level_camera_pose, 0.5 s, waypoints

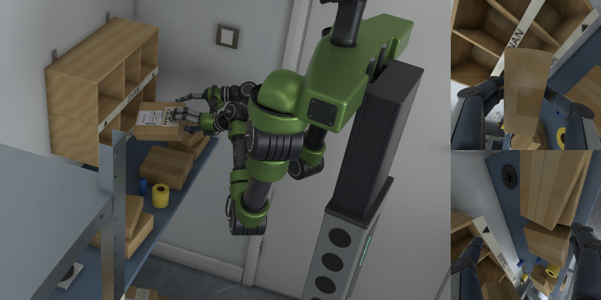R 2 1151 1833, -66 75 -4, 73 62 -28, 126, tips 0 -79 143, 12 78 144, -12 79 144. L -51 1040 1617, -96 16 23, 25 86 44, 43, tips 0 29 144, 12 -31 147, -12 -32 146. Base. Camera 1320, 6 57 82, 99 -11 0
R500788708434575496573562472126t500500500i500500500m500500500 L487760654404516523525586544043t500500500i500500500m500500500 B500500500

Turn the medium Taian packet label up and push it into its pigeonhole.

Rt500499500i500501500 L487756655404502529505599509029t500472490i500526492m500526492
